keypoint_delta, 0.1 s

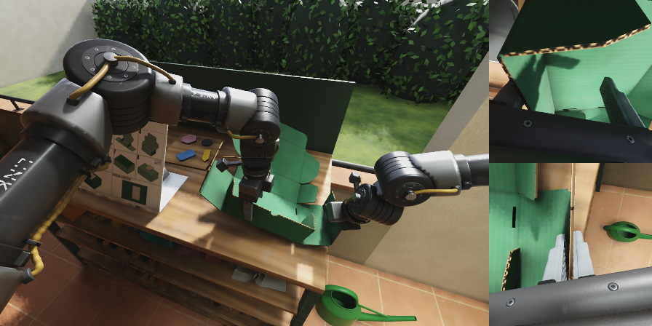R 262 531 397, -7 87 49, 100 5 7, 7. L 27 465 390, 0 100 -1, 37 1 93, 79. Base. Head 3 39. Camera 1455, 0 63 78, 100 0 0

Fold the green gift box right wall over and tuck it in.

R500500498503500500488499501 L499532496505499509500501496 B500500500 E500500
